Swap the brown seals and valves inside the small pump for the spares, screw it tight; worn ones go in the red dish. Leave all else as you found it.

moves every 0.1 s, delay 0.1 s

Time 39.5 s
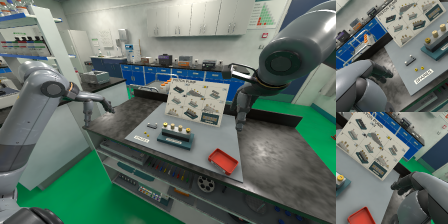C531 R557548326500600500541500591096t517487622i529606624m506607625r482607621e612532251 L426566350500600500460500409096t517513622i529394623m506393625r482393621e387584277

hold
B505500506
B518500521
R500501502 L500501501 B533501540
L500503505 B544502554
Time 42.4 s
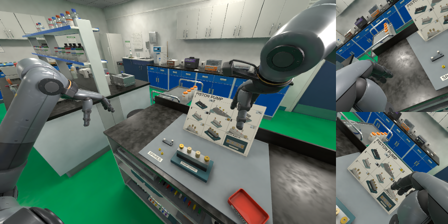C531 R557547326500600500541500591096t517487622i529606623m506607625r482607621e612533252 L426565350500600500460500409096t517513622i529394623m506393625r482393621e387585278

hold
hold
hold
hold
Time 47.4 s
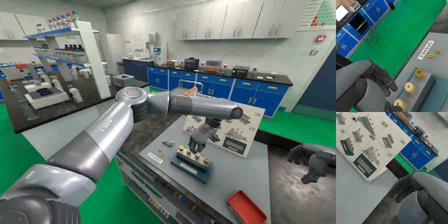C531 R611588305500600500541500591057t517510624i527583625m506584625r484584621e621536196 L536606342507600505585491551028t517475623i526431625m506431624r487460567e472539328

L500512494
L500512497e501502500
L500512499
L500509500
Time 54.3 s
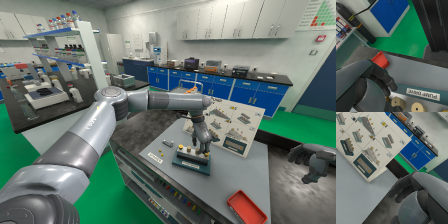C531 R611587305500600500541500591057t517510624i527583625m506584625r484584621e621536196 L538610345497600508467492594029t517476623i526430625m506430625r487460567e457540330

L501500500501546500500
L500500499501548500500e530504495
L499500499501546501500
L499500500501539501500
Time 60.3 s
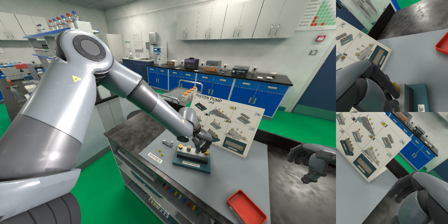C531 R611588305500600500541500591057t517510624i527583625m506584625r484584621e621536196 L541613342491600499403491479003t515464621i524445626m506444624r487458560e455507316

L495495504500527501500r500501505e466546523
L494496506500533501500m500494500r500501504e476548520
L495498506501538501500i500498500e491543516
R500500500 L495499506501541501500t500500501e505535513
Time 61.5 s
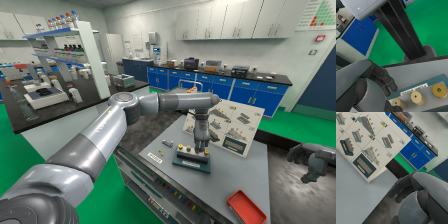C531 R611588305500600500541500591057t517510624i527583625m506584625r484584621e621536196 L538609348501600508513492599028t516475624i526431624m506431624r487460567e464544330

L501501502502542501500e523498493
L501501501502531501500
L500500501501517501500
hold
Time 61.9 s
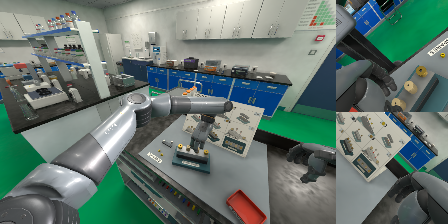C531 R611588305500600500541500591057t517510624i527583625m506584625r484584621e621536196 L538610349505600507563492577028t516475624i526431624m506431624r487460567e475544328

hold
L500500500501500500500
hold
hold
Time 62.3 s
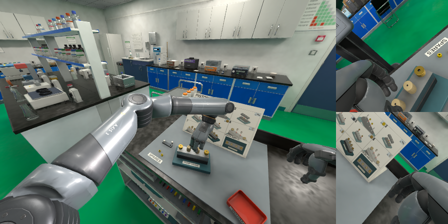C531 R611588305500600500541500591057t517510624i527583625m506584625r484584621e621536196 L538610349505600507564491576028t516475624i526431624m506431624r487460567e475544327

hold
Le499508502
Le497515503
L499501500e496519503
L499501499500500501500e497521502
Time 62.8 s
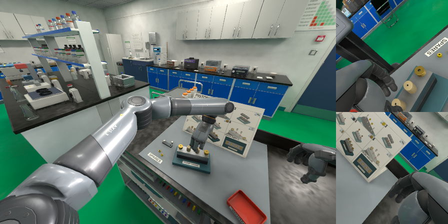C531 R611588305500600500541500591057t517510624i527583625m506584625r484584621e621536196 L538610349505600507564491576028t516475624i526431624m506431624r487460567e474547328

Le499514501
hold
hold
hold
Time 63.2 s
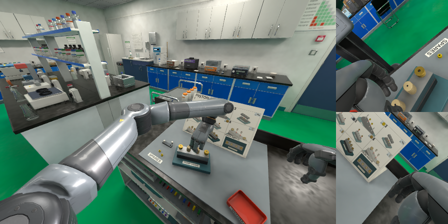C531 R611588305500600500541500591057t517510624i527583625m506584625r484584621e621536196 L538610349505600507564491576028t516475624i526431624m506431624r487460567e474553328

L501501500500501499500
L502502499e501498500
Re500500500 L503504499499501499500e503496499
L503506499e505495499
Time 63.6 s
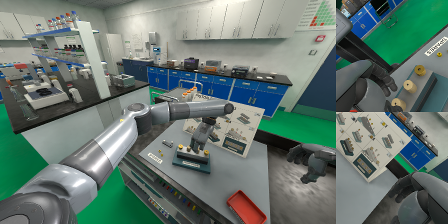C531 R611588305500600500541500591057t517510624i527583625m506584625r484584621e621537196 L539611348506600507565491575028t516475624i526431624m506431624r487460567e474553328

L502507499e503498499
L501507500e503497499
L500507500e502496499
L500506500t500496499i500501500m500502500e502497499
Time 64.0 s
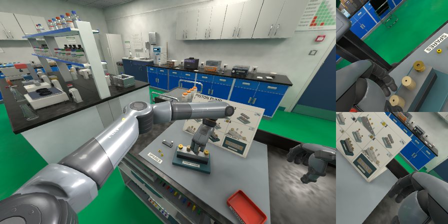C531 R611588305500600500541500591057t517510624i527583625m506584625r484584621e621536196 L539614348506600506565491575028t516475624i526431624m506431624r487460567e475551328

L500505500t500494499i500503500m500505500
L500503500t500495500i500503500
Li500504500m500505500
Lt500503500i500503500m500505500
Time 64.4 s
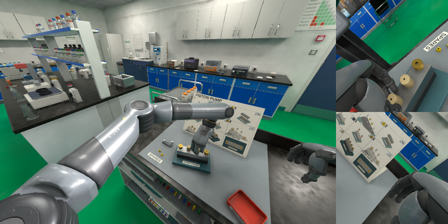C531 R611587305500600500541500591057t517510624i527583625m506584625r484584621e621536196 L539615348506600506565492575020t516471623i525434624m506435624r487460567e476550327

Li500503500m500505500
Li500504500m500499500
hold
Li500504500
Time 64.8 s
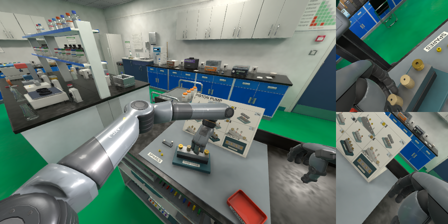C531 R611587305500600500541500591057t517510624i527583625m506584625r484584621e621536196 L539615348506600506565492575020t516474623i525438624m506438625r487460567e476550328

Lt501495500i500501500m500503499
Lt503473491i499512495m500514494r500500498
Lt506456478i498521490m500522488r500500497
Li498521490m500521488r500500497
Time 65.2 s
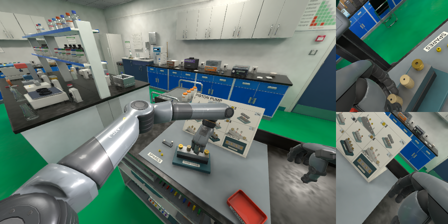C531 R611587305500600500541500591057t517510624i527583625m506584625r484584621e621536196 L539615348506600506565491575014t517470623i525440624m506438624r487460566e476550328

L500500499t505466483i499516493m500518491r500500497
L500500499501500500500t505466483r500500497
Lt505463480i499518492m500520489r500500497
Lt507457475i498522490m500523487r500500497
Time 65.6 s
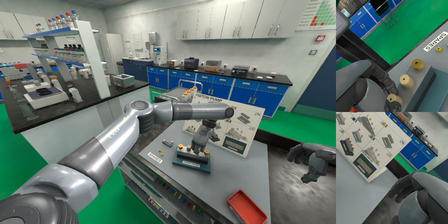C531 R611587305500600500541500591057t517510624i527583625m506584625r484584621e621536196 L539615348506600506565492575012t517468622i525442623m506439624r487460562e476550327

Lt507454470i498524488m500525485r500500497
Lt507454471i498523488
Lr500499498
hold
hold
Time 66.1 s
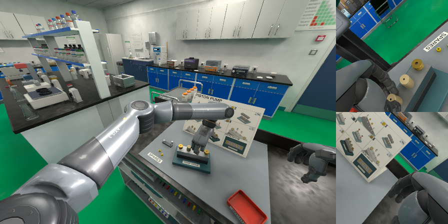C531 R611587305500600500541500591057t517510624i527583625m506584625r484584621e621536196 L539615348505600506565492575011t517468622i525442623m506439624r487459558e476550327

L500500499501496499500r500499499
L500500499501492499500
L500500499500490500500
L501500498500489500500
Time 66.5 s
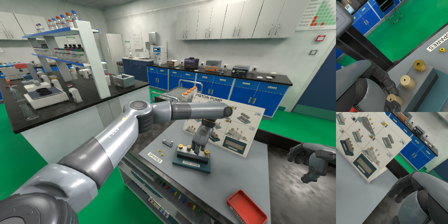C531 R611587305500600500541500591057t517510624i527583625m506584625r484584621e621536196 L539615348505600507559491580011t515468622i524443623m506438624r487458557e475550328

L501499498501488500500
L501499498501488499500t511454471i498521490m500527485r500499500
L501500498501488499500
L502500497501489500500
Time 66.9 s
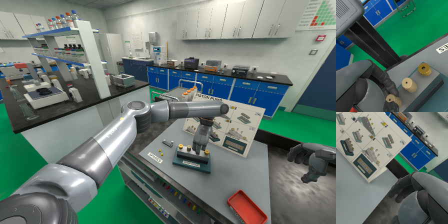C531 R611587305500600500541500591057t517510624i527583625m506584625r484584621e621536196 L539615348504600507545492589011t512468622i524444623m506438624r486457557e474551328

L502500498500493500500
Lt515453470i499518491m500527484
L502499498501499499500
hold
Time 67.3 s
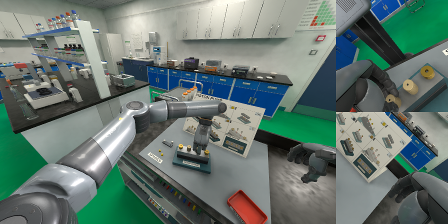C531 R611587305500600500541500591057t517510624i527583625m506584625r484584621e621536196 L539615348503600507538492592010t511468622i524445623m506438624r486457557e472551328

hold
L502500498501494499500
L502500497501490499500
L503500497500488499500e494497502
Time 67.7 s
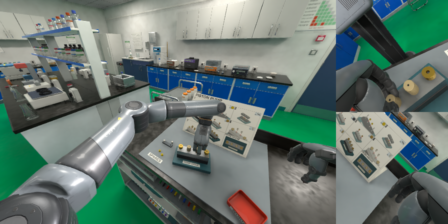C531 R611587305500600500541500591057t517510624i527583625m506584625r484584621e621536196 L539615348503600508533491594011t512468622i524445623m506438624r486457557e471551329

L503500498500488500500
Lt515453469
L502500498501497499500
hold
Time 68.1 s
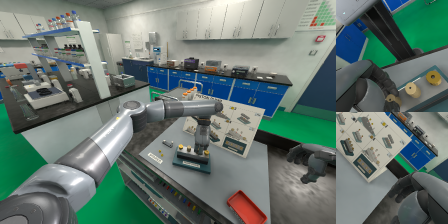C531 R611588305500600500541500591057t517510624i527583625m506584625r484584621e622536196 L539616348501600508521492597011t515468622i524444623m506438624r486457557e470551329

Lt510454470i498521489
L500500499500497500500t507456473i498521490m500524486
L501500499500485500500t504461479i499518492m500520488r500500499
L501500499501471500500t502467484i499514494m500517490
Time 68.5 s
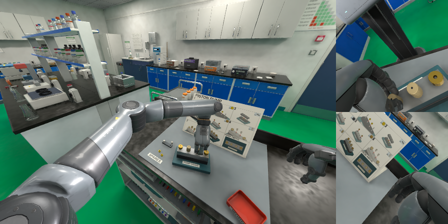C531 R611588305500600500541500591057t517510624i527583625m506584625r484584621e621536196 L539616348501600508516492598010t522468622i525442624m506440624r486457557e469551329

L501500499501460500500t500474489i499511496m500514493e469495504
L501500499500452500500t500477491i499510497m500512494e463490503
L501500499500449500500t499479492i499509497m500511494
L500501500500449499500t499480493i499508497e460485498
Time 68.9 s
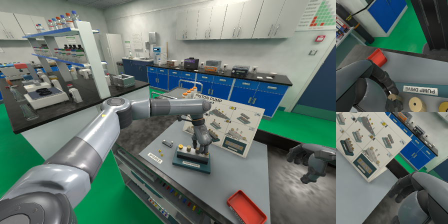C531 R611588305500600500541500591057t517510624i527583625m506584625r484584621e621536196 L540616347496600508455491589012t521468622i525441624m506440624r486457556e457549331

L500501501500448499500t499481493m500510495
L500501501499449499500t499481494i499507498
L500501502499454499500t500482494i500506498m500510495e481473492
L500501503500461500500
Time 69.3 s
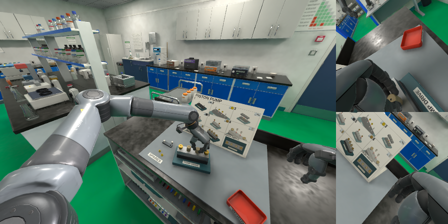C531 R611588305500600500541500591057t517510624i527583625m506584625r484584621e621536196 L540616347492600503406492532012t518469623i525441624m506439624r486457556e441541329

L500501503500464500500t501483494r500500501e499469492
L499501502500465500500e500479494
L499502502499466500500e494499498
L498503502499465501500t501484495e489520503
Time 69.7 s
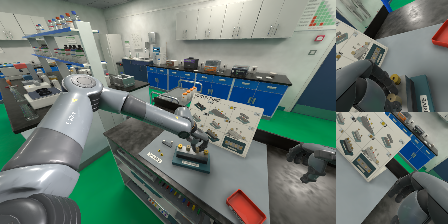C531 R611588305500600500541500591057t517510624i527583625m506584625r484584621e621536196 L540616347492600498403492479012t518468623i525441624m506438624r486457557e439529326

L498503503499458501500
L497503503500451501500
L497503503500448501500
L497503503500447501500
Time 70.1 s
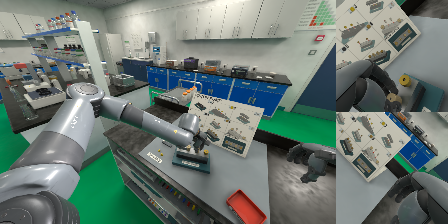C531 R611588305500600500541500591057t517510624i527583625m506584625r484584621e621536196 L540616347495600493435492424013t518468623i525440624m506438624r486457557e437536328

L497503503499447501500
L497502503499450501500t500489497i500505499m500508497e536503504
L497502502500458502500t500497499i500501499m500502499
L497501501500468502500t500500499i500499500m500499500
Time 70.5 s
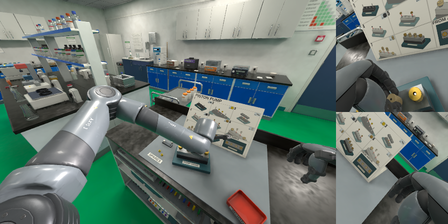C531 R611588305500600500541500591057t517510624i527583625m506584625r484584621e621536196 L540616348502600491504491400013t518469623i525441624m506439623r486457557e449539330

L497501501499482501500t500500499i500498500m500498500
Lt500501500i500497500m500498500
Lt500501500i500497500m500497500
Lt500502500i500497500m500497500
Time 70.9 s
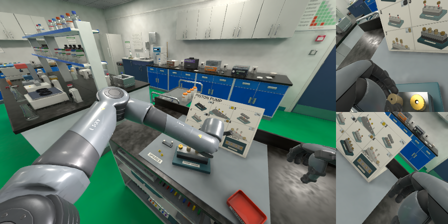C531 R611588305500600500541500591057t517510624i527583625m506584625r484584621e621536196 L540616348503600491526491404019t518472623i525438624m506436623r486457557e456540330

L500500500500504501500
L501499500501516501500
L501497499501530500500
L500497499500542499500t499500500i500498500m500499500r500501503e470493497
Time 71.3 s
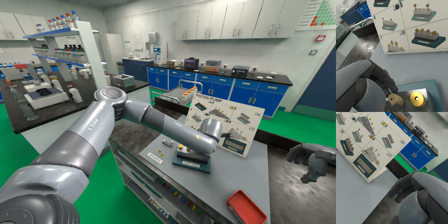C531 R611588305500600500541500591057t517510624i527583625m506584625r484584621e621536196 L540616348501600492510492401023t518474623i525436624m506434623r486457557e454540330

L499498499500550500500t499500501i500497501m500499501r500501505
L499498499500553500500m500498501r500501505
L499499499500552499500t499501501r500501505e472497494
L500498499500550499500i500499500r500501505
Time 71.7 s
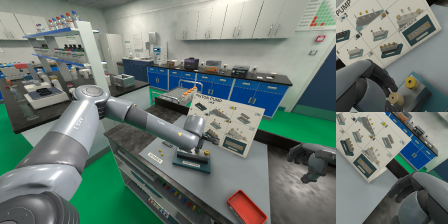C531 R611588305500600500541500591057t517510624i527583625m506584625r484584621e621536196 L540615347494600493440491421025t517474624i525433625m506432624r487458562e441538329

L500498499501545499500r500501504e492487495
L501498499501541499500
L501498500500538499500
L500499500500537500500
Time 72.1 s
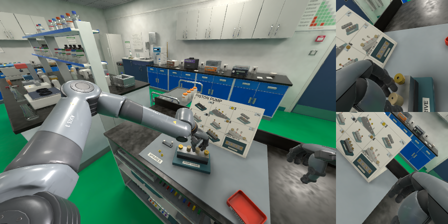C531 R611588305500600500541500591057t517510624i527583625m506584625r484584621e621536196 L540615347491600498404491475027t517475624i525432625m506432624r487460566e436534327

L500500500501539500500e504527507
L499501498500543500500e505542509
L498501498500546501500
L499499499501550501500
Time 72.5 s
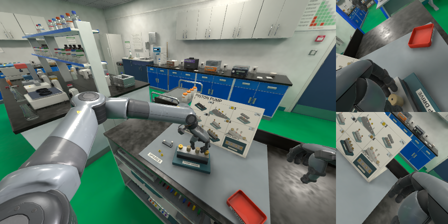C531 R611588305500600500541500591057t517510624i527583625m506584625r484584621e621536196 L540615347492600503407492535027t517475624i525432625m506432624r487460566e438543329

L500498499501553500500
L500499499500554500500e542513504
L500500500500554501500
L500501501501554501500e548503498
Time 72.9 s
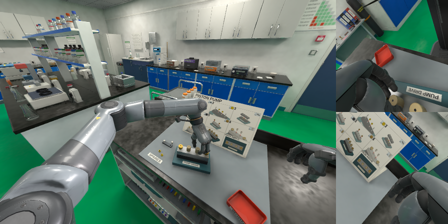C531 R611588305500600500541500591057t517510624i527583625m506584625r484584621e621536196 L539614347497600507450492586027t517475624i525432625m506432624r487460566e451552331

L499502501502554501500t500494500i500505500m500505500e545496495
L499502502502553501500
L498501502502549501500t500494500i500505500m500505500
L499501501502540501500t500500499i500505500m500505500e521497495
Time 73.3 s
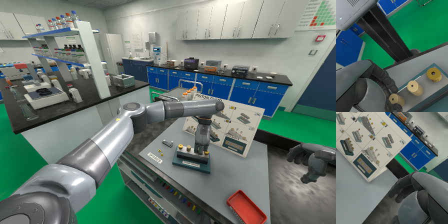C531 R611588305500600500541500591057t517510624i527583625m506584625r484584621e621536196 L540615348505600507536492593019t517472624i525436625m506436624r487460566e470552329

L499500501502528501500i500505500m500505500
Re500500500 L499499501502513501500i500501500m500505500e507493498
Lt500498500i500502500m500500499
L500499502501500501500t501491498i500504498m500502498r500500499
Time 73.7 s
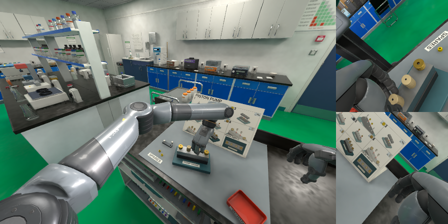C531 R611588305500600500541500591057t517510624i527583625m506584625r484584621e621536196 L540615348507600506565491575017t517473623i525439625m506441625r487460566e475551328

Lt501486496i499508497m500505497r500500497
hold
L499499500500493500500t501484496i499510497m500508497r500500497
L499500500500480500500t502482494i499512496m500510496r500500497
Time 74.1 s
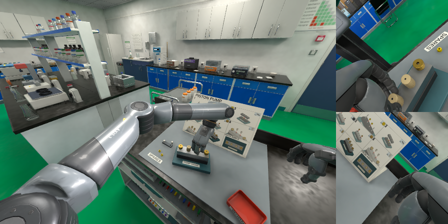C531 R611588305500600500541500591057t517510624i527583625m506584625r484584621e621536196 L540615348506600506564491576014t517470623i525439625m506440624r487460564e476551328

L499500500500466500500t502481494r500500497
L500500499500455500500t503481494r500500497e476499506
L500500499500449500500r500500497
L500500499499447500500e461494505
